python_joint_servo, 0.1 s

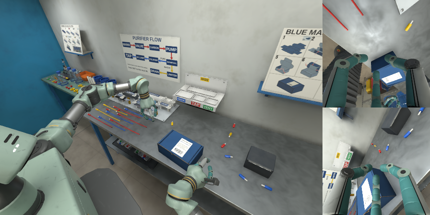R joints 52 35 -80 129 21 -103 -69, 551 -103 149, 93 10 -34, -34 -4 -94, 23, tips 0 -19 147, 16 9 147, -17 10 147. L joints 94 49 -96 75 -107 98 1, 576 332 170, 3 -21 -98, 99 11 0, 46, tips 0 31 146, 27 -16 147, -27 -15 147. Torso joints 391. Base. Camera 168 -281 784, 51 62 -59, 74 -67 -8
right.servo_j([0.906, 0.618, -1.389, 2.247, 0.371, -1.799, -1.202])
right.gripper.move(0.023)
right.move_thumb(0.000, -0.019, 0.147)
right.move_index(0.016, 0.009, 0.147)
right.move_middle(-0.017, 0.010, 0.147)
left.servo_j([1.642, 0.857, -1.668, 1.307, -1.859, 1.710, 0.017])
left.gripper.move(0.046)
left.move_thumb(0.000, 0.031, 0.146)
left.move_index(0.027, -0.016, 0.147)
left.move_middle(-0.027, -0.015, 0.147)
torso.move(0.391)
base.move(0.000, 0.000, 0.000)

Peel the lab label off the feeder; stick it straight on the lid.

finish()
